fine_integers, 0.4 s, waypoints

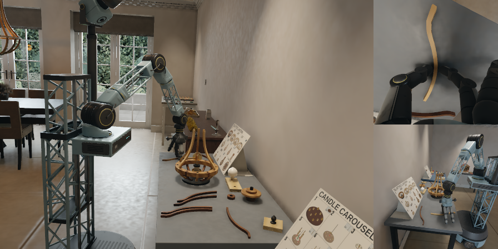R 430 575 24, 0 0 -100, -46 89 0, 15, tips 0 -20 176, 30 125 157, 0 18 178, -30 124 157. Base. Camera 655 -1475 674, -8 98 -20, 99 10 5
43028,57476,2402,-7506,30456,7,1454,0,-2002,17560,3034,12486,15689,0,1782,17764,-3035,12449,15683,0,0,0

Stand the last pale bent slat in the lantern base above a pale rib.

42985,57527,2194,-7506,30450,24,667,0,-1602,17560,3034,12392,15687,0,1382,17764,-3034,12425,15707,-2,2,2
